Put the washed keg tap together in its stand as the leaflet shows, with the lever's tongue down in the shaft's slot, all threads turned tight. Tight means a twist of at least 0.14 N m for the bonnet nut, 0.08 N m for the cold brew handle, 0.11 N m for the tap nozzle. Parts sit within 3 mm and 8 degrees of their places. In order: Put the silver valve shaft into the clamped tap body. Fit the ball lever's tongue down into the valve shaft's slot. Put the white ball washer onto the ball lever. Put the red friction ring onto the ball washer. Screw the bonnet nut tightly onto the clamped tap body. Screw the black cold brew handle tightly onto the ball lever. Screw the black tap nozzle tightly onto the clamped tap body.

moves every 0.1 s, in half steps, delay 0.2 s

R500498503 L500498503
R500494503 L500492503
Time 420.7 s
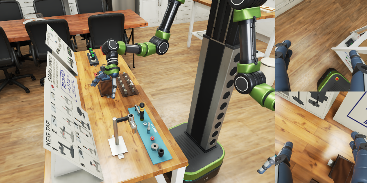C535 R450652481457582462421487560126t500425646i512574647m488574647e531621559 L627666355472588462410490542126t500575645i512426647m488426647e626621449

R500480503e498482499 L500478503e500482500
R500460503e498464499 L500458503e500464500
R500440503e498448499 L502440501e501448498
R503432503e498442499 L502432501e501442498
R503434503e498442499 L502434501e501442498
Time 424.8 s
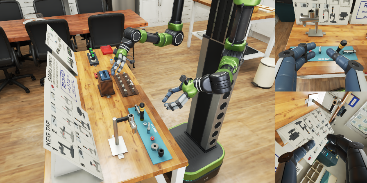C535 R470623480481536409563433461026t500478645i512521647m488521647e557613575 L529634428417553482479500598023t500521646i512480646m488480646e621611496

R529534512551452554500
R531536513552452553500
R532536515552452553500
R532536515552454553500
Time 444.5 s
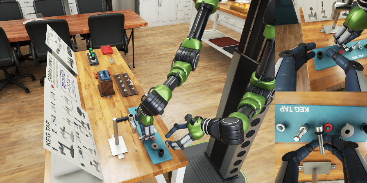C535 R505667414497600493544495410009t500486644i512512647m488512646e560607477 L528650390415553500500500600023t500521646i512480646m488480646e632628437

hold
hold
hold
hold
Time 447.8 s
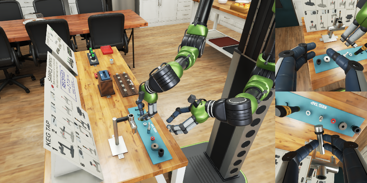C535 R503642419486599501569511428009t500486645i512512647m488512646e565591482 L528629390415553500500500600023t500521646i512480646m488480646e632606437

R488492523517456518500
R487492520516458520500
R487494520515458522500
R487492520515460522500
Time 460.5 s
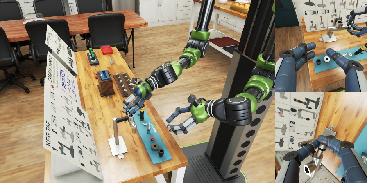C535 R485640423434572479552564556003t500489644i512501643m488517647e581607516 L528629390415553500500500600023t500521646i512480646m488480646e632606437

R517506482484498542500
R516504479484496543500
R517504477486496543500
R515504481486496538500
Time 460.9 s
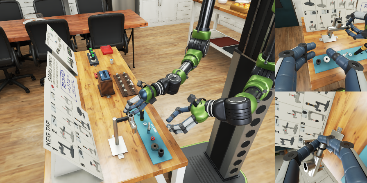C535 R486640422420554475537578551003t500488644i512501643m488516647e582607516 L527629391415553500500500600023t500521646i512480646m488480646e632606437

R512502486490498531500
R508502493491498520500
hold
R504500500
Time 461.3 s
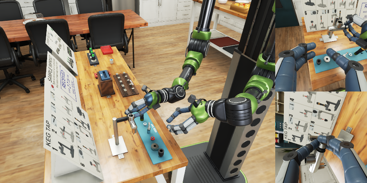C535 R487640418411536471520587546003t500488644i512501643m488516647e581606513 L528629390415553500500500600023t500521646i512480646m488480646e632607437

hold
R504500502500500500500
hold
R504500502t500506498m500492497 L501500503t500498500i500503500m500503500
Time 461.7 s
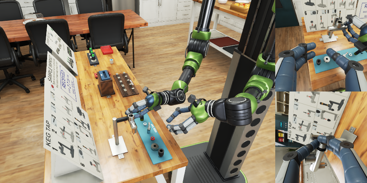C535 R487640418410532470517588545003t500488645i512501643m488516647e581606512 L528629390415553500500500600023t500521646i512480646m488480646e632607437

R503500504t500502499m500497499 L495514513499502506500t500496499i500503499m500503499
R502500505t500499500i500501500m500501500 L488532527500502513500t500498500i500503500m500503500
Rt500498500i500502500m500502500 L475556546501504523500t500496498i500503499m500503499
Rt500498500i500504500m500504500 L467576562501506532500t500500501i500501501m500501501
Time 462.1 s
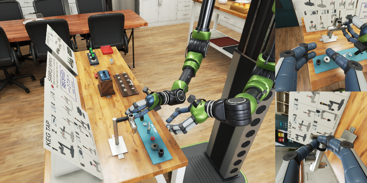C535 R487640418410532470517588545005t500486645i512501643m488516647e581606512 L527631391414551501501500600018t500518645i512483646m488483646e633606437

Rt500497499i500505500m500505500 L463590573501506537500
R502498505t500492500i500515502m500506500 L464596580502506539500
R502494513i500515503m500502500 L471596587501502541500t500501500
R503490524t500498501i500511503m500498500 L479592593501496541500
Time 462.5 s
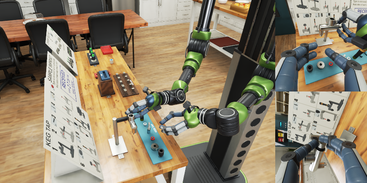C535 R488640419410533470517588545012t500483645i512505643m488520647e581606513 L522641400407537503504500600017t500518646i512483647m488483647e636606438

R503484536499504493500 L491586602500490538500
R507482547497508485500 L502580606499486536500
R508480548494514474500i500501500 L510570596499484531500
R510480549490518467500 L513556577498486524500
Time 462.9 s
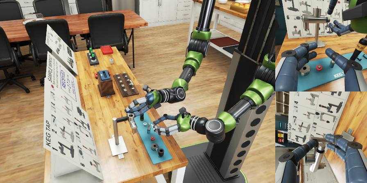C535 R488639423411535471520587544022t500480646i512518647m488519647e583607517 L518656416401514501501500600018t500518646i512483647m488483647e639606433

R511482542490520463500 L510538549
R512484541490522459500
R513484539490522456500
R512484541490524456500
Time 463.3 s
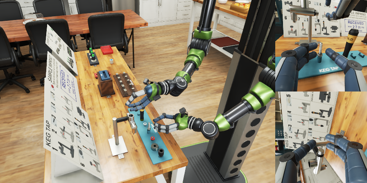C535 R489636430416550478540584537022t500480646i512519646m488519647e586608522 L519663425400504495495500600018t500518646i512483647m488483647e640606429

R513484539490522456500
R512484541490524456500
R514484542490522456500
R512486541490524456500
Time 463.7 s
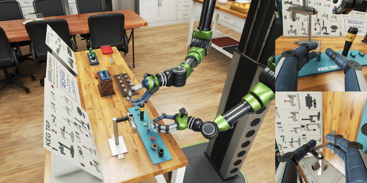C535 R491634436427567484562574526022t500480646i512519646m488519647e587608523 L519663426400504495495500600018t500518646i512483647m488483647e640606429

R512486541491522454500
R512486541491522454500
R512484541489522453500
R513484539490522456500
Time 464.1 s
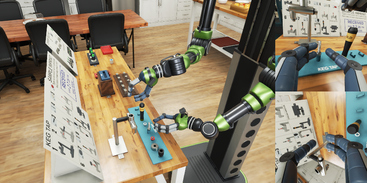C535 R493633443443581488580558513022t500480646i512519646m488519647e586608523 L519663426400504495495500600018t500518646i512483647m488483647e640606429

R511486535490520463500
R510490528494516469500
R507492517
hold
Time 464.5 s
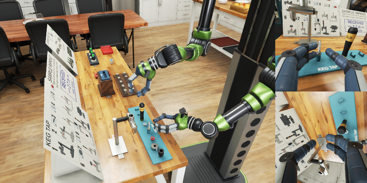C535 R495631448460591488592540501022t500480646i512519646m488519647e584608521 L519663426400504495495500600018t500518646i512483647m488483647e640606429

hold
R503498504499502497500
hold
hold
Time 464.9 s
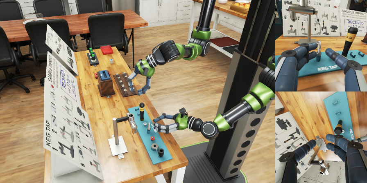C535 R495631449464593488593536499022t500480646i512519646m488519647e584608521 L519663426400504495495500600018t500518646i512483647m488483647e640606429

hold
L501500498
L498500495
L486500492
L472500494
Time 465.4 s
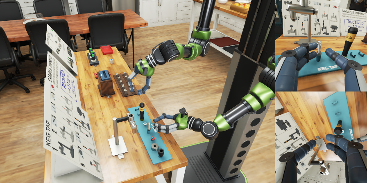C535 R495631449465593488594535498022t500480646i512519646m488519647e583608520 L519663425400504495495500600018t500518646i512483647m488483647e640606429

L461500497
L458500498t500496500i500505500m500505500
L469500499t500495500i500506500m500506500
L479500500t500495500i500506500m500506500
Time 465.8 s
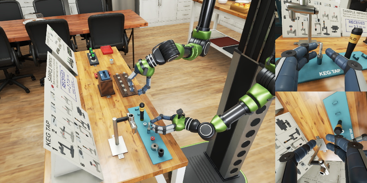C535 R495631449465593488594535498022t500480646i512519646m488519647e583607520 L514663424400503495495500600016t500518646i512484647m488484647e635607427

Lt500495500i500506500m500506500
L497500501t500495500i500506500m500506500
Lt500495500i500506499m500502499
Lt500497498i500503498m500504498
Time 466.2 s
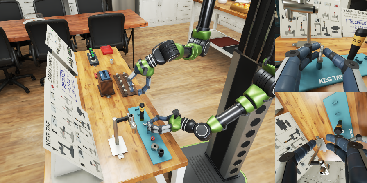C535 R495631449465593488594535498022t500480646i512519646m488519647e584608520 L511663424400504495495500600005t500512646i512491648m488490648e633607427

Lt500495497i500504497m500505497
L500496500
L502486501
L502472501
